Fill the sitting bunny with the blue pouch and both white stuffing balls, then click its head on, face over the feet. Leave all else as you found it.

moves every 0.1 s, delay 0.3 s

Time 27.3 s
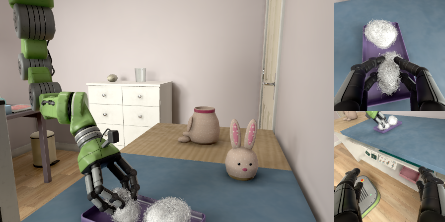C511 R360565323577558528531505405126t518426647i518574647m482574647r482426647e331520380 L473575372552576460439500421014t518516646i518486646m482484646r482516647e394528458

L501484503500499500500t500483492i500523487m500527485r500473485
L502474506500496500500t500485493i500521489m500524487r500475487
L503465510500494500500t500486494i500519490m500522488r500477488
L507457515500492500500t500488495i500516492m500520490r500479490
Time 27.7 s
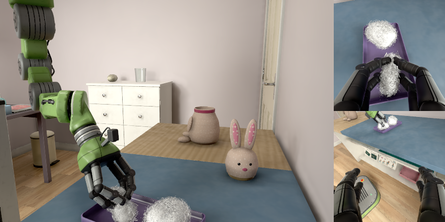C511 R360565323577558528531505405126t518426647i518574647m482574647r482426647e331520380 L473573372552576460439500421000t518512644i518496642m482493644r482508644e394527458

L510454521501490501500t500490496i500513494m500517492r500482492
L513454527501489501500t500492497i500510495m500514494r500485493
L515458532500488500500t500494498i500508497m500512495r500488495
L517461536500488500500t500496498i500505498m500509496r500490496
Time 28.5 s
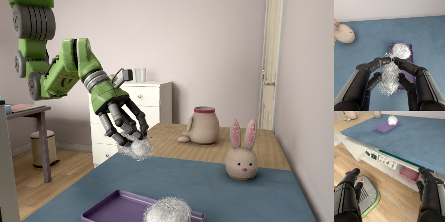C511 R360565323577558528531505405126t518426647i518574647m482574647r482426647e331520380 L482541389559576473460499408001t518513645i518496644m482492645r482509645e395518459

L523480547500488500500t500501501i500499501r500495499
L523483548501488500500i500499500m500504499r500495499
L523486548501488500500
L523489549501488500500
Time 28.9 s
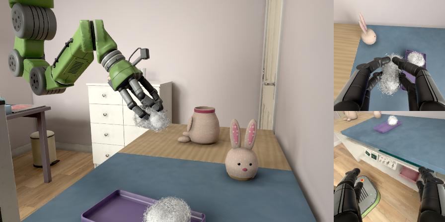C511 R360565323577558528531505405126t518426647i518574647m482574647r482426647e331520380 L491529408563576484476499403002t518513645i518494645m482489647r482512647e396514461

L523491549500488500500
L524493550500489500500
L524495550501491500500r500495498
L523498550501494500500
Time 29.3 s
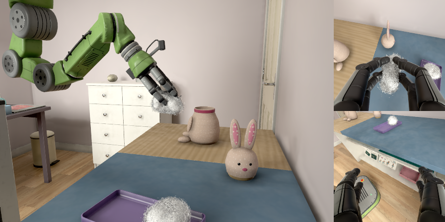C511 R360565323577558528531505405126t518426647i518574647m482574647r482426647e331520380 L501523428564577495493500400005t518514646i518493646m482488648r482513648e400511463

L523501550500496499500
L523503551500498499500
L523505550
L523508549
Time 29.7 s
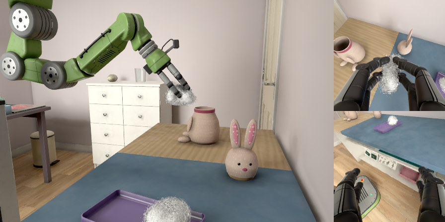C511 R360565323577558528531505405126t518426647i518574647m482574647r482426647e331520380 L511521450564577504506500400005t518514646i518493646m482488648r482514648e406510465

L522511547
L519511541
L515510533
L508506520
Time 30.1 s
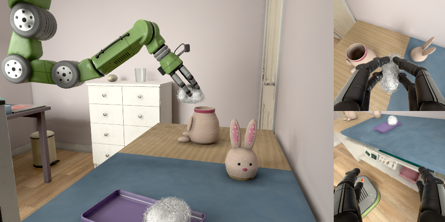C511 R360564323577558528531505405126t518426647i518574647m482574647r482426647e331520380 L522524471564577504507500400005t518514646i518493646m482488648r482514648e412509470

L502502508i500500501m500504499
hold
hold
hold
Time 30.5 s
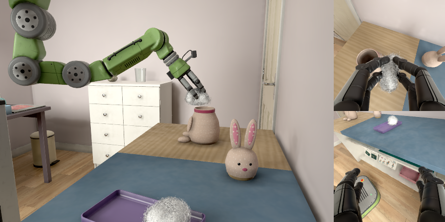C511 R360564323577558528531505405126t518426647i518574647m482574647r482426647e331520380 L528528486564577504507500400005t518514646i518493646m482488648r482514648e418509475

Lm500505498
hold
L499499499
hold
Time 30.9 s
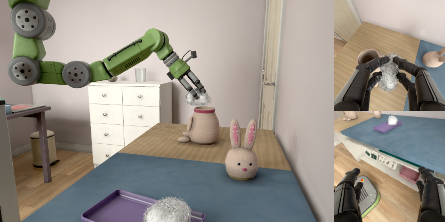C511 R360565323577558528531505405126t518426647i518574647m482574647r482426647e331520380 L528528486564577505507500400005t518514646i518493647m482487648r482513648e417510475

hold
hold
L501499505
L503499510
L507499517
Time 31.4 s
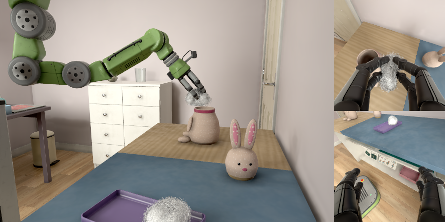C511 R360564323577558528531505405126t518426647i518574647m482574647r482426647e331520380 L528528485564577505507500400005t518514646i518493647m482487648r482513648e417510475

L510499523
L513500530
L514500533
L512503530
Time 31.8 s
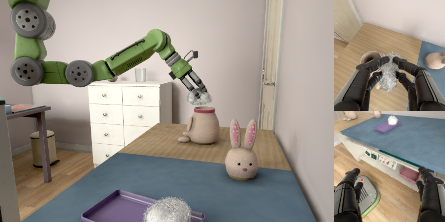C511 R360565323577558528531505405126t518426647i518574647m482574647r482426647e331520380 L531528491564577505507500400005t518514646i518493647m482487648r482513648e419509476

L509506524
L506512516
L503517509
L501520504
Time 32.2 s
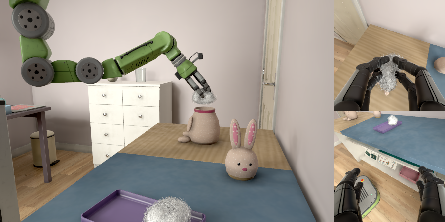C511 R360564323577558528531505405126t518426647i518574647m482574647r482426647e331520380 L537530504564577504507500400005t518514646i518493647m482487648r482513648e426506482

L499519501t500501500i500500499
L498516500t500510502i500489502m500494501r500506501
L499511500t500527502i500469502m500474501r500525501
L499506499t500535500i500457500m500462499r500537499
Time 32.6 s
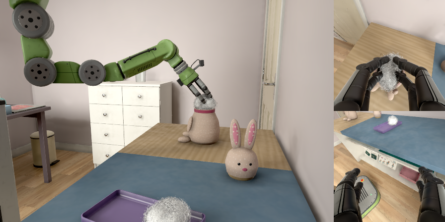C511 R360564323577558528531505405126t518426647i518574647m482574647r482426647e331520380 L539537507564577504507500400005t518514646i518493647m482487648r482513648e427508484

Lt500528498i500465498m500465497r500534497
L498500500m500475497
Lm500485497
Lm500497499r500503499
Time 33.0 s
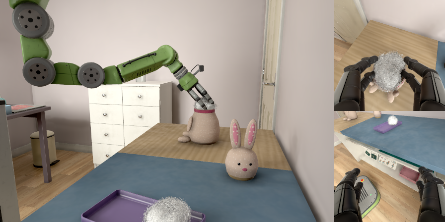C511 R360564323577558528531505405126t518426647i518574647m482574647r482426647e331520380 L539541507564576505507500400069t518545648i518459649m482463649r482538649e426511483

Lm500502500r500499500
L499498500
hold
L499498500
hold
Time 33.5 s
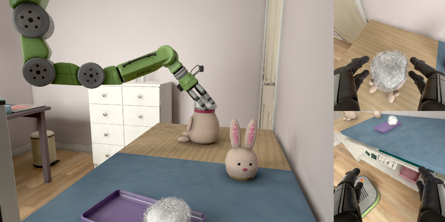C511 R360564323577558528531505405126t518426647i518574647m482574647r482426647e331520380 L538542507564577505507500400091t518554646i518447647m482444646r482555646e426511483

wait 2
L498495500
L498490500
L499481499
L498473497
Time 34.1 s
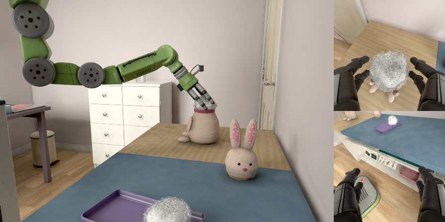C511 R360564323577558528531505405126t518426647i518574647m482574647r482426647e331520380 L538541507564577505507500400091t518554646i518446647m482445646r482554646e426511483

L496465491500502500500
L494461484500503500500
L491461474500504500500
L487465465500505500500t500502500i500498500m500499500r500502500
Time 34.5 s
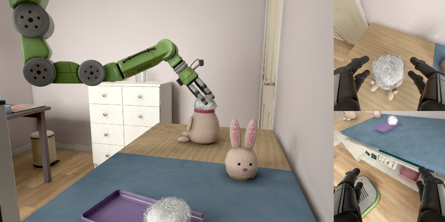C511 R360564323577558528531505405126t518426647i518574647m482574647r482426647e331520380 L538534507564576505508500400091t518554646i518446647m482445646r482554646e427508483

L485474458500506500500e493498487
L484482453500506500500i500498500
L483489449500506500500
L482494448499506500500
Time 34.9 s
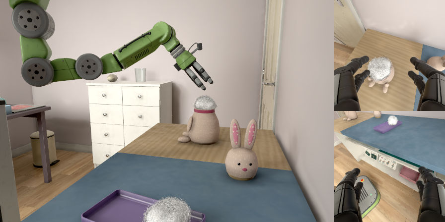C511 R360564323577558528531505405126t518426647i518574647m482574647r482426647e331520380 L535518496565576501502500400092t518554646i518446647m482445646r482554646e426502480

L482500448499506500500
L482503448500506500500
L483506448500507501500
L483509449499506501500
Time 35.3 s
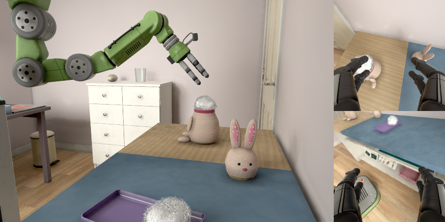C511 R360564323577558528531505405126t518426647i518574647m482574647r482426647e331520380 L528513474565576496493500400095t518556646i518444647m482445646r482556646e420504473

L483511449499506500500
L483513450499506500500
L483514451499506500500
L483516450500506500500
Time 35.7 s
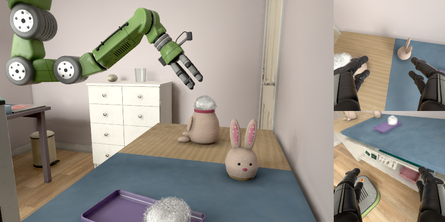C511 R360564323577558528531505405126t518426647i518574647m482574647r482426647e331520380 L521515452565576490485500401095t518556646i518444647m482445646r482556646e414506467

L484517451500506500500
L484518451499507500500
L485520452499507499500
L485521453499506499500
